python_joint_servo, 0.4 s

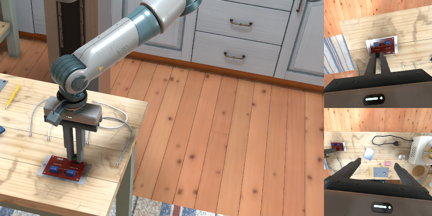R joints 113 -1 -100 51 -66 97 -129, 689 39 285, 0 0 -100, 0 -100 0, 128. L joints 108 47 -124 85 104 -71 40, 654 390 37, 0 0 -100, 13 -99 0, 14. Torso joints 622. Camera 1457 839 996, -73 -21 -65, -34 94 7
right.servo_j([1.979, -0.010, -1.739, 0.893, -1.144, 1.700, -2.246])
right.gripper.move(0.128)
left.servo_j([1.878, 0.820, -2.160, 1.492, 1.821, -1.243, 0.699])
left.gripper.move(0.014)
torso.move(0.622)

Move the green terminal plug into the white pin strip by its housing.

right.servo_j([1.978, -0.010, -1.740, 0.891, -1.145, 1.699, -2.247])
left.servo_j([1.886, 0.798, -2.144, 1.500, 1.827, -1.257, 0.729])
left.gripper.move(0.000)
